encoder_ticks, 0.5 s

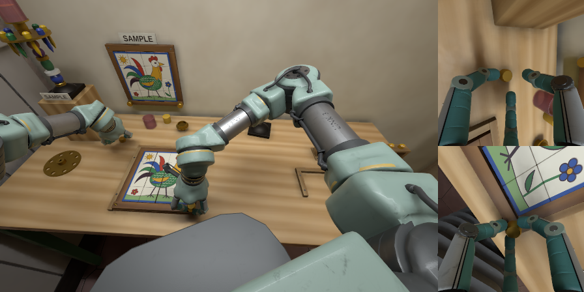R joints 91 24 -108 126 -124 77 -14, 351 -30 44, -2 18 -98, 11 -98 -18, 21, tips 0 -15 144, 19 9 145, -19 8 145. L joints 92 15 -123 57 -119 49 53, 764 173 52, 58 7 -81, 81 8 59, 41, tips 0 28 147, 25 -14 147, -25 -15 147. Torso joints 296. Base. Head -21 47. Camera 101 -28 571, 63 -25 -73, -36 -93 0
3080,2318,814,3486,637,2922,1894,21,0,-15,144,19,9,145,-19,8,145,3096,2221,648,2699,695,2610,2646,41,0,28,147,25,-14,147,-25,-15,147,296,0,0,2048,1808,2582

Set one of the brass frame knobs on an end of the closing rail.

3076,2318,811,3484,634,2921,1895,7,0,-13,143,8,7,141,-8,7,141,3096,2221,648,2699,695,2610,2646,41,0,28,147,25,-14,147,-25,-15,147,296,0,0,2048,1809,2582
